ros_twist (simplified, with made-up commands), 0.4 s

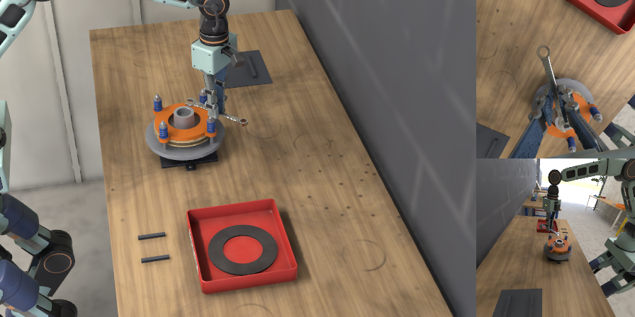R 596 -74 166, 0 0 -100, -71 -70 0, 12. Base. Camera 363 -1563 1231, 14 76 -63, 98 -19 -1

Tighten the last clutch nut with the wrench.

twist: {linear: {x: -0.082, y: -0.073, z: -0.053}, angular: {x: 0.00, y: 0.00, z: 0.42}}
gripper: {position: 0.000}
cmd_vel: {linear: {x: 0.000, y: 0.000}, angular: {z: 0.000}}
